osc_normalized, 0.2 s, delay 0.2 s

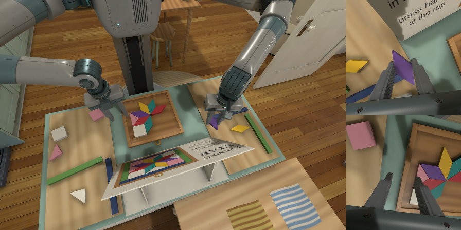R 501 -162 76, 1 12 -99, -3 99 12, 49. L 647 224 75, 0 1 -100, -35 -94 -1, 36. Base. Camera 903 -82 701, -47 20 -86, 31 95 5

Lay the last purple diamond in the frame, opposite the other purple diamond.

[-0.016, -0.200, -0.005, -0.025, -0.007, 0.025, 0.23, -0.103, -0.138, -0.005, -0.006, 0.001, 0.217, 0.59, 0.000, 0.000, 0.000]
